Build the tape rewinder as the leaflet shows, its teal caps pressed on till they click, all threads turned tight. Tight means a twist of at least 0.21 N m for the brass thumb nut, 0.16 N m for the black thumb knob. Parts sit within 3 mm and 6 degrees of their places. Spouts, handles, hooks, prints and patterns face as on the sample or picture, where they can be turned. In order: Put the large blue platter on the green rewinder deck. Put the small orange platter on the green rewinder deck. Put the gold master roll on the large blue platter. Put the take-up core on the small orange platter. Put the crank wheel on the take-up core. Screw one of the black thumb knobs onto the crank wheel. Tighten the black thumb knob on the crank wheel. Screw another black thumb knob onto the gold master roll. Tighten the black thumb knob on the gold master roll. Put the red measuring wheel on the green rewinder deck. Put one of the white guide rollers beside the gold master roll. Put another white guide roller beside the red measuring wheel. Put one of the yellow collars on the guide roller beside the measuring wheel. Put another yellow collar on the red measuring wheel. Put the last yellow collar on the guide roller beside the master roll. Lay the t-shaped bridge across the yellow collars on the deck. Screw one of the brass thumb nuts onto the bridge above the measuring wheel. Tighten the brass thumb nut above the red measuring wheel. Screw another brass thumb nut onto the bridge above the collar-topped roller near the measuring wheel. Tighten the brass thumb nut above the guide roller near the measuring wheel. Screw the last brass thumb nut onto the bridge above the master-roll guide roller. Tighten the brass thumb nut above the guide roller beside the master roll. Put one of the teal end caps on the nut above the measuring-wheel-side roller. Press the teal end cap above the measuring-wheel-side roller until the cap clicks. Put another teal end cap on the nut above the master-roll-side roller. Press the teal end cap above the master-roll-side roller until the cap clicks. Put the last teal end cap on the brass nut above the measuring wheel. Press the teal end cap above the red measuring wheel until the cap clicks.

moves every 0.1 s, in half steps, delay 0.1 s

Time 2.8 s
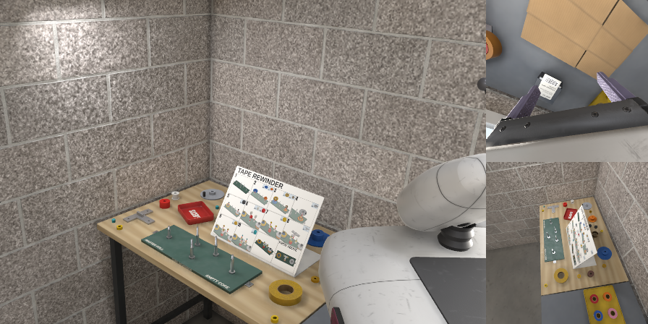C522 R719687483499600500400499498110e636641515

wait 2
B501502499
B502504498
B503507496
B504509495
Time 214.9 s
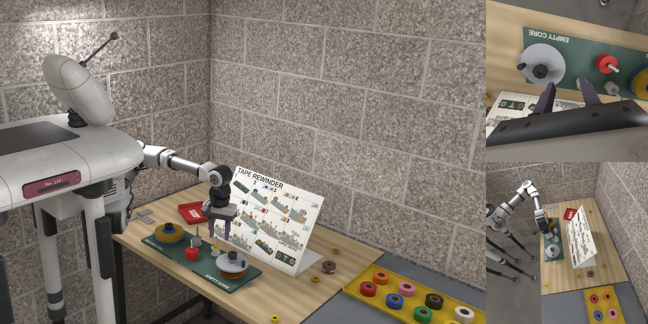C522 R489717623500600500405500531046e408657667

R559506401
R562512404499496498500
R563518405499496498500
R563522408
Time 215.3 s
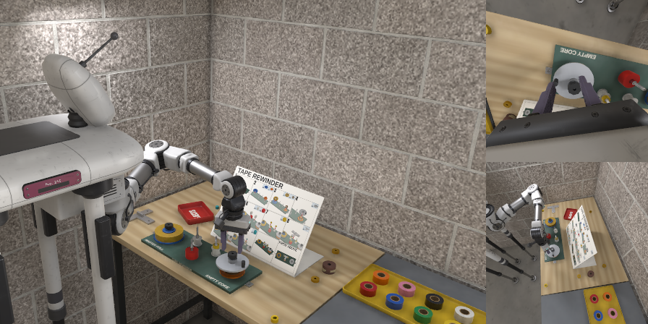C522 R502719601500600500404500529046e436655662

R563526408500496500500
R564530409
R563536411500496500500
R563540414
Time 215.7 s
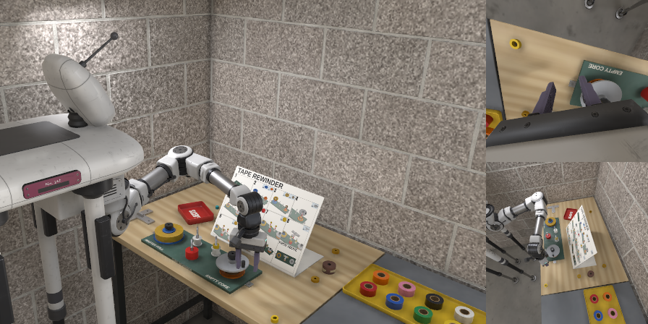C522 R515725583500600501404499526046e458657651

R561544415499496498500
R558550418
R556556422499496498500
R549556431
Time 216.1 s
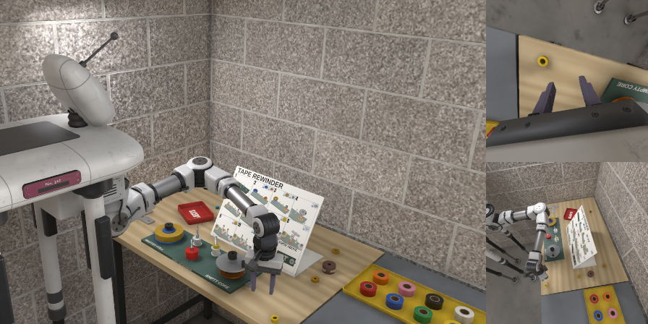C522 R525733568500600500403499524046e470661641

R539552442
R524540461
R514526477
R508512491
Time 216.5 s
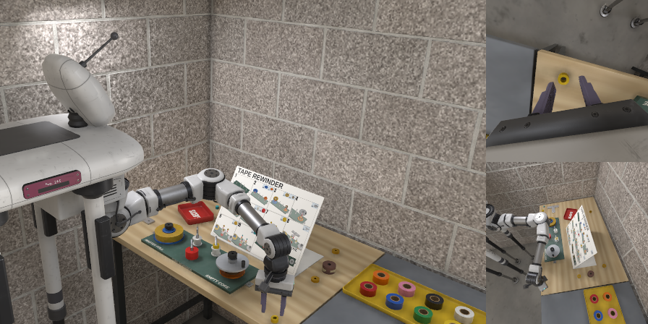C522 R533743558500600500403500524046e481668629

R505506496
R502502499500498500500
hold
hold
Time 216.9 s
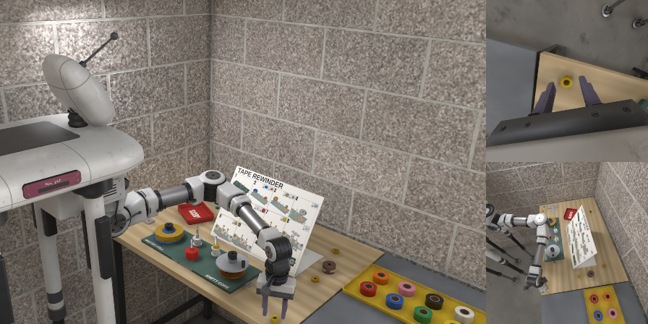C522 R533744557500600500403500523046e482669629

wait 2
R501510504
R504520507
R504526507
R503522503500500500460
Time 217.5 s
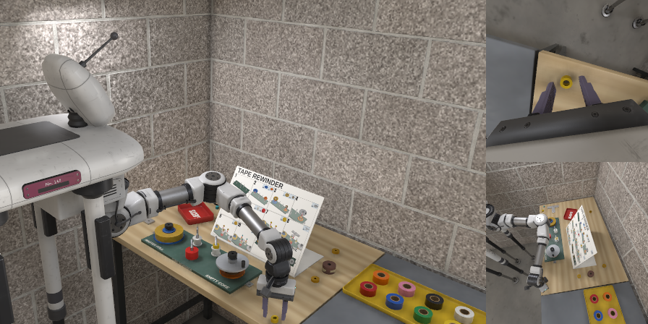C522 R534747558500600500403500523046e482670629

R500514500500500500460
R500508500500500500460
hold
R500502500500500500467
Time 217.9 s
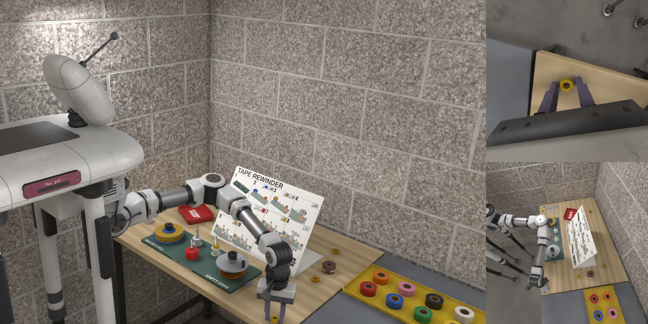C522 R534749558500600500403500523026e482671629

hold
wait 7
R498484501
R495464504e494486508
R483438520500502500500e481474524
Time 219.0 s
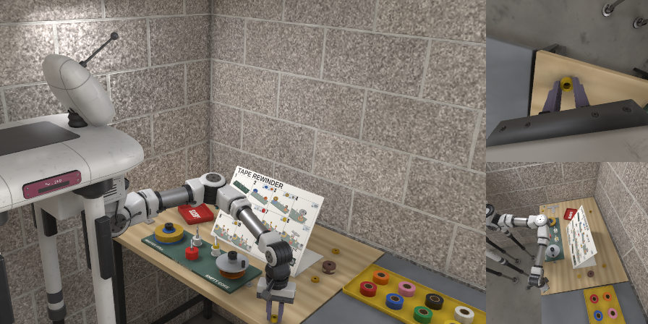C522 R534746558500600500403500523022e481670629

R468424536
R452420555500502500500
R442428564500504500500
R434442573
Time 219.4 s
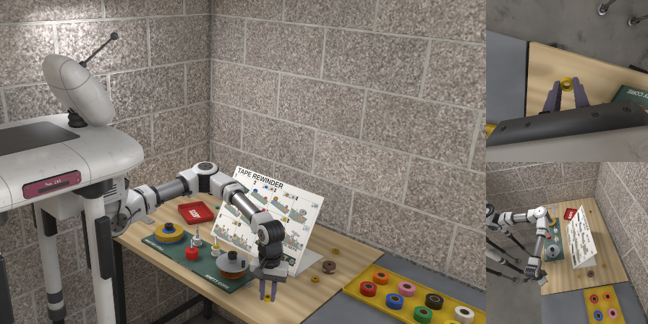C522 R525731568501600500403501525022e472662640

R431452579
R428462581501502502500
R426468583501504502500
R425474584498504501500
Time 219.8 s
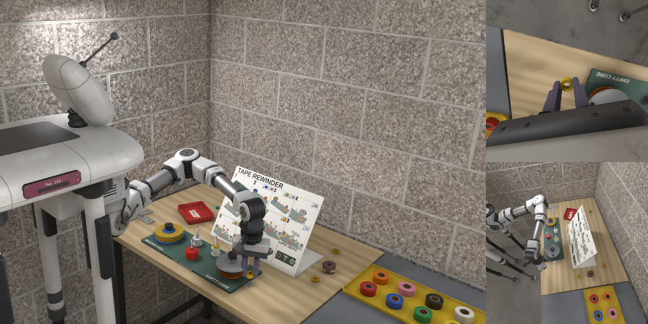C522 R513723582501600500403501526022e459657650

R425480587498504501500
R423484585501504502500
R423486585501504502500
R423490585
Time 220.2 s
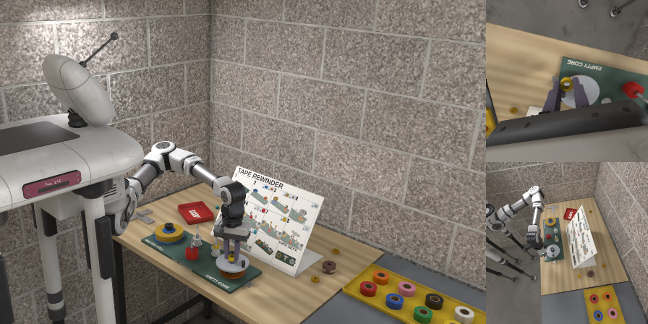C522 R495719601500600500404500529022e431655663

R423494588500504500500
R423496588
R423498588501504502500
R422500587
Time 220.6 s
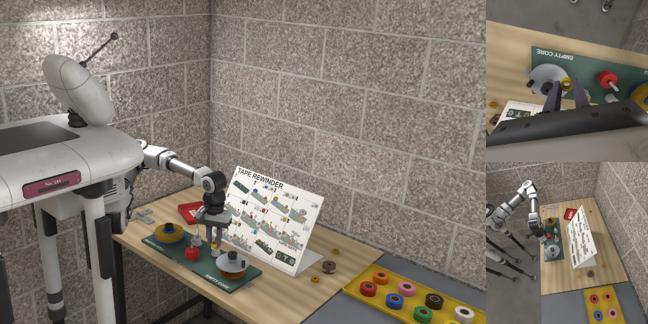C522 R480718618501600500405501532022e404657667

R423504585501502502500
R431504579500502500500
R440506568
R457506548501502502500
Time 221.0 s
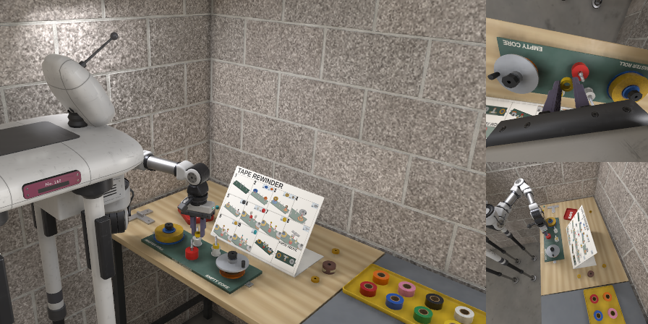C522 R467718632501600500406501533022e385659665

R475504529
R489502515
hold
R497500503
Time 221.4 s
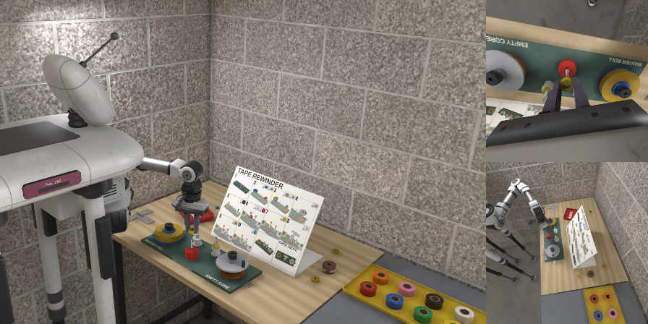C522 R462719638500600500406500534022e376661662

hold
R500500500
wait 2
R502512499e503514503
R500526497
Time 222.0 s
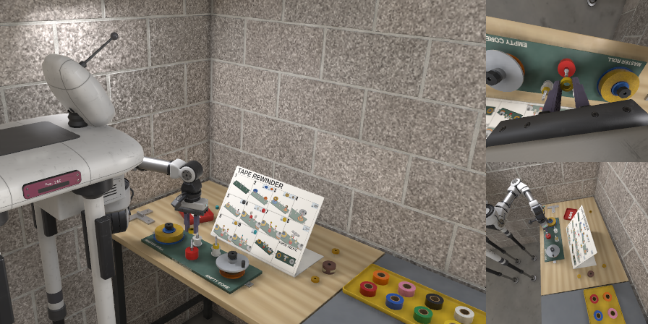C522 R462719638500600500406500533022e376661662

R500544497
R500556500
R500558500
R500550500
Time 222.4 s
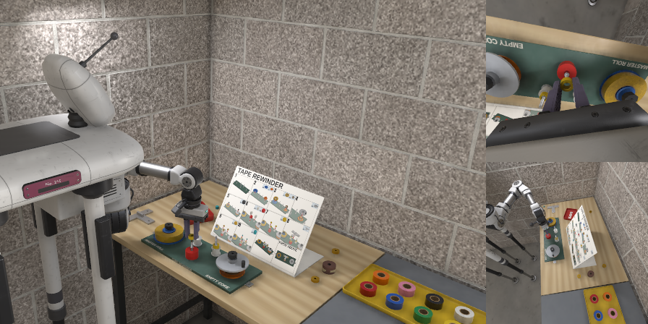C522 R462728637500600500406500533022e376667663

R500538500
R500528500
R500522500
R500518500
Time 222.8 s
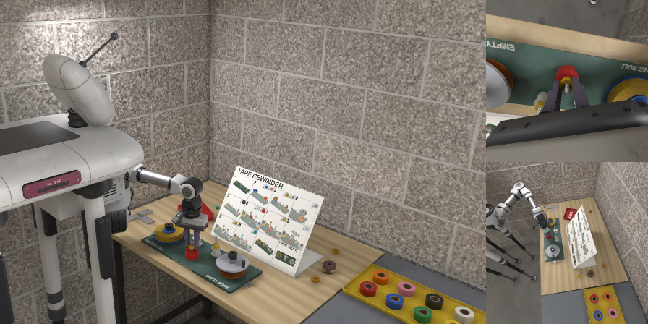C522 R462735637500600500406500534022e377670663

R500512500
hold
R500502500
hold
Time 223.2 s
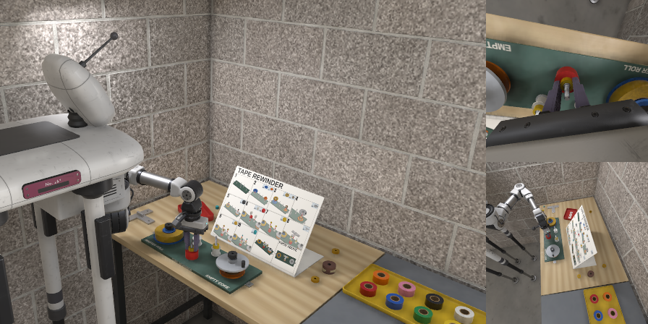C522 R462737637500600500406500534022e377671663

hold
R500502500500500500515
hold
hold
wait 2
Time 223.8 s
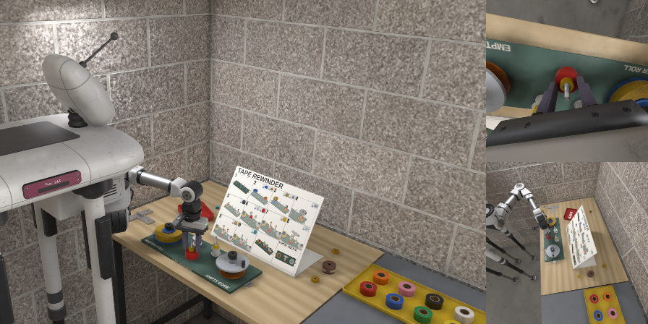C522 R462737637500600500406500534037e377671663

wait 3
R500484500
R500466500500500500509
R500444500
R500434503
R496434517499498498500
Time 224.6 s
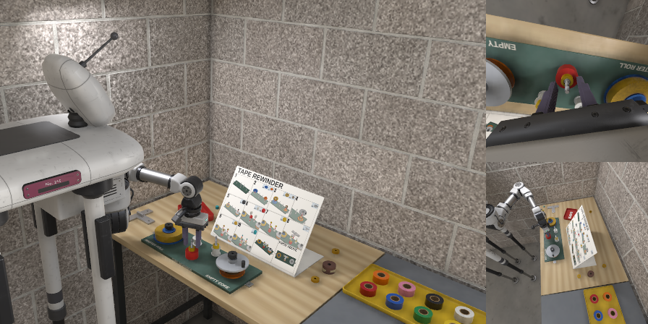C522 R462731637500600501406500533037e376667663

R487444537499496498500
R466454559500494500500
R444464573500492500500
R424476574500490500500
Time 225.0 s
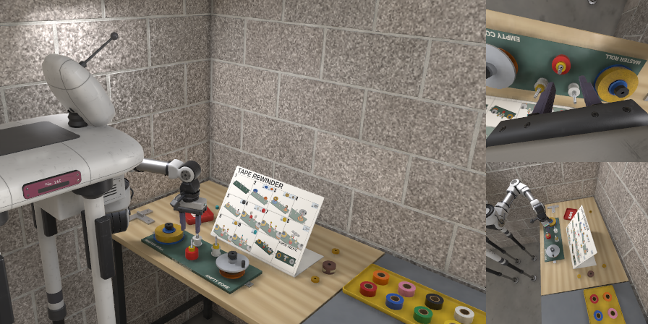C522 R460720644501600500405501531046e371662660

R413486571500488500500
R409498566500488503500e418518449
R405506564500488503500e423518445
R404514560500488500500e426518440
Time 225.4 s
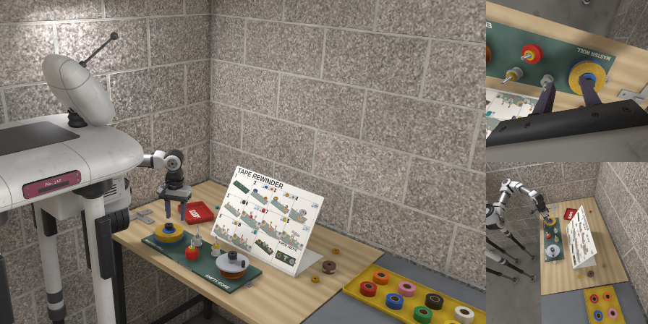C522 R441717660500600500403500523046e350665648

R402516558500486500500e431518439
R404522554501486502500
R406526553501488502500
R404532552501488502500
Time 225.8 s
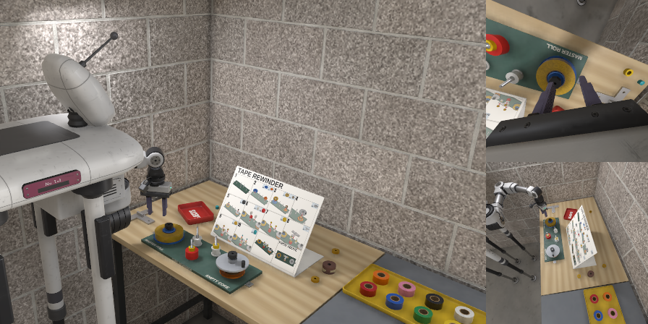C522 R424719670501600500401501515046e340668639

R404536552500488500500
R406540550500488500500
R410546549501488502500
R413550546501488502500
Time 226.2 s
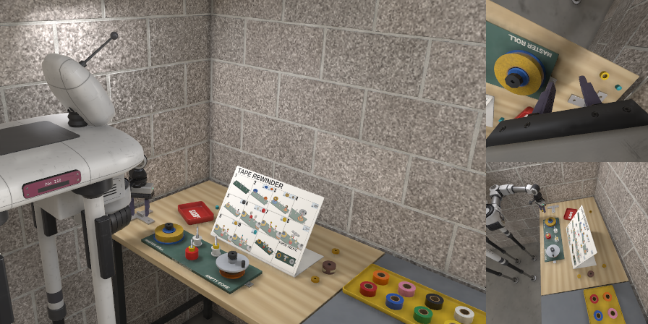C522 R403728681501600500400501506046e330673626

R417556545501490502500
R428556542500492500500
R441552536500492500500
R460538524
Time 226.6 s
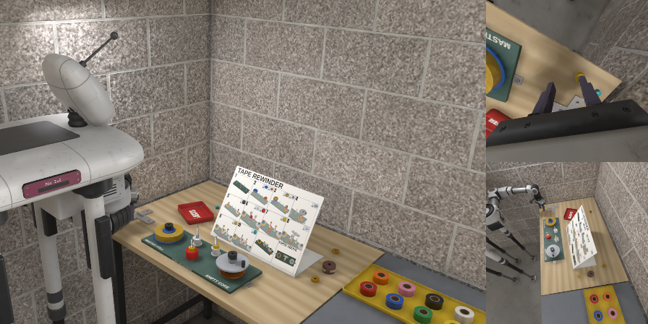C522 R389737689500600500400500500046e328677623

R478526514501496502500
R490512506
R497506503
hold
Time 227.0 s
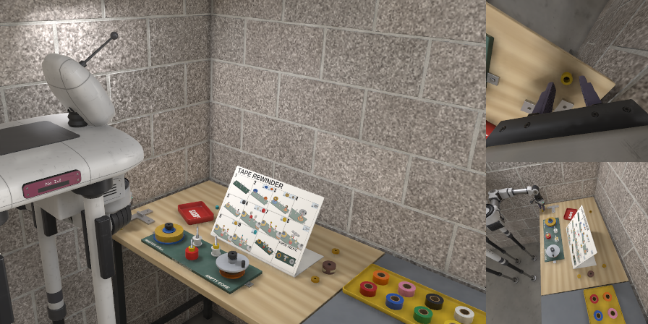C522 R383743693500600500400500497046e328679622

hold
R500500500
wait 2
R502510499
R505522496
R505526496e502522499
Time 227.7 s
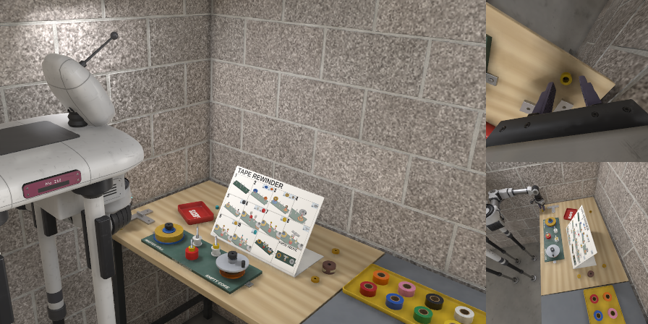C522 R383745692500600500400500497046e328680622

R502522499500500500460
R499514498500500500460
R499508498500500500460
R500502500500500500460
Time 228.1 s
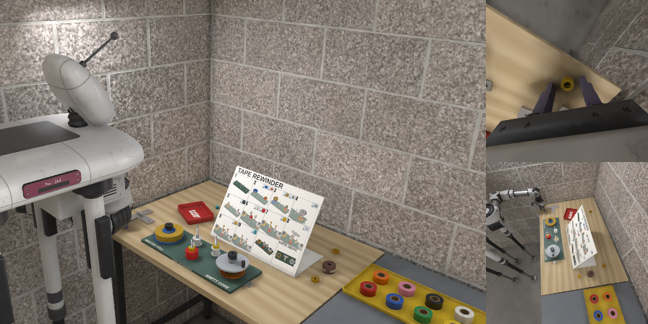C522 R384748692500600500400500497042e328683622

R500502500500500500472
hold
R500500500
hold
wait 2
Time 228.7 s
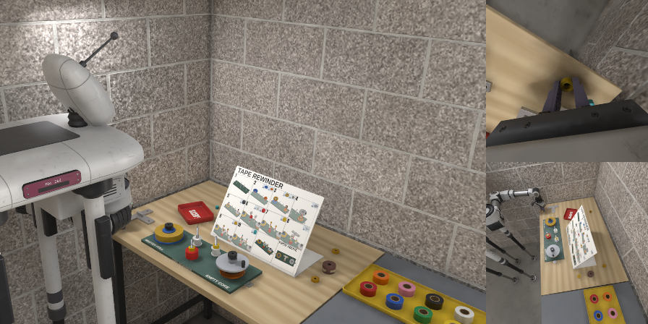C522 R384749692500600500400500497022e328683622

R500486500
R504468499
R519440491500502500500
R538422486
R555418478500504500500
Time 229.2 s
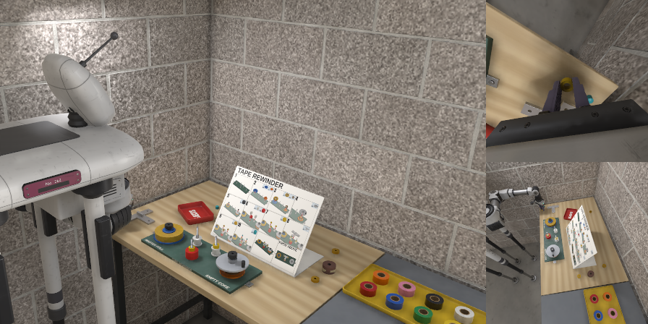C522 R386741691500600500400500498022e328677622

R571426472
R583438467500504500500
R592448465500504500500
R595458463499504498500
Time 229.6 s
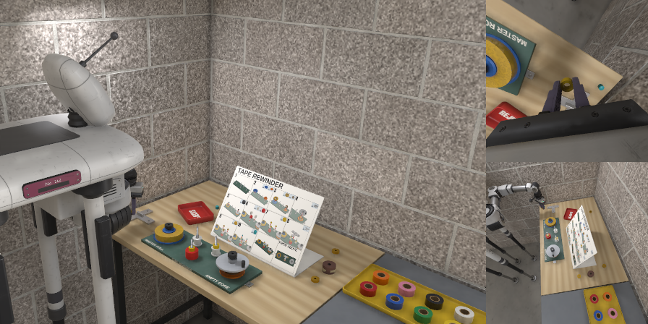C522 R400726685500600501400500500022e332670629

R599466461499504498500
R599472461499504498500e544490554
R602478459500506500500
R601484460
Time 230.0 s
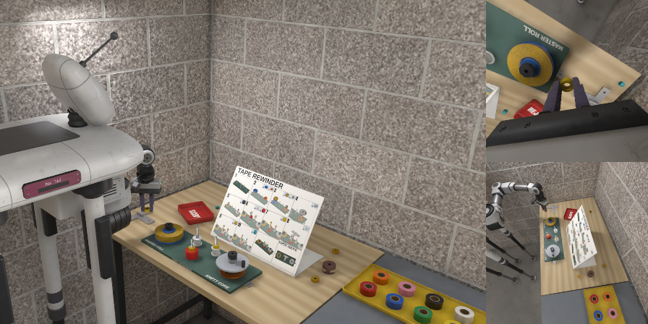C522 R420720678500600500400500503022e341667639

R602488459500504500500
R602492459499504498500
R605496459499506498500
R603500460
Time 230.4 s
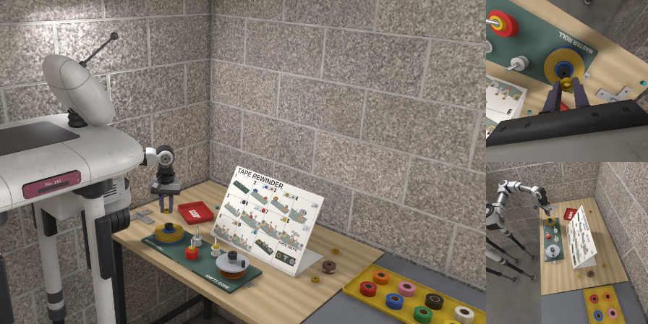C522 R440717670500600500400500506022e355664651

R601502460500504500500
R592504462
R577506467
R554506480499502498500
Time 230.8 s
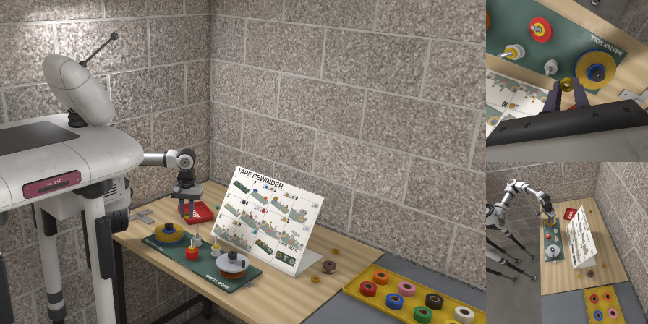C522 R457718663499600500400499508022e368663659

R532504488
R516502494
R507500496
hold
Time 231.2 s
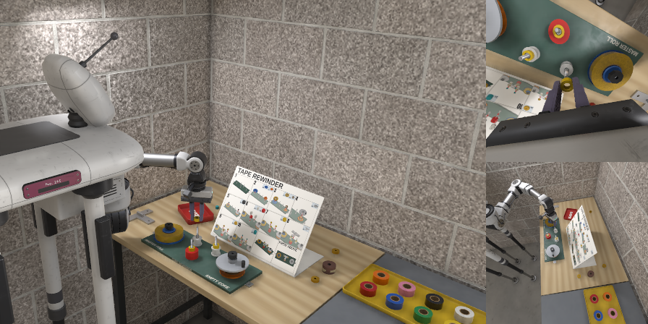C522 R465719659500600500400500509022e376663662

hold
hold
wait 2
R500512500
R498526501
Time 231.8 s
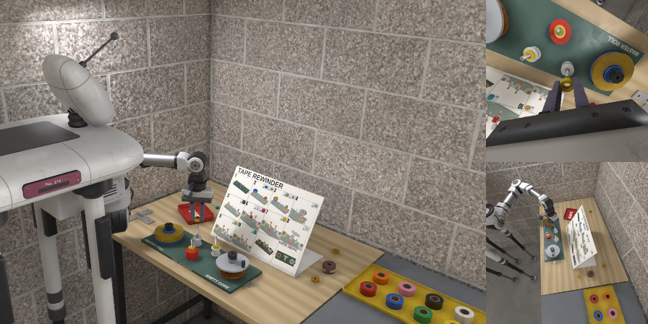C522 R466719659500600500400500509022e376663662

R498544501
R500556500
R500558500
R500552500
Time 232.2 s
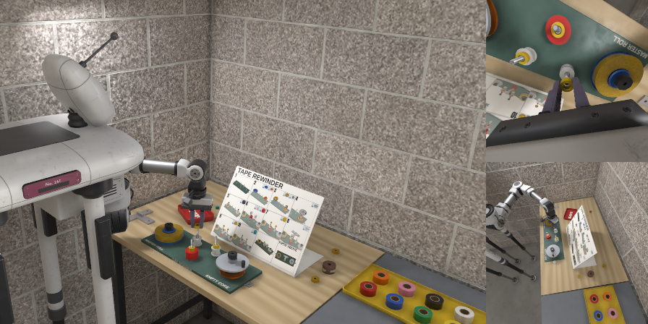C522 R466729659500600499400500509022e376668663

R500540500
R500530500
R500522500
R500518500
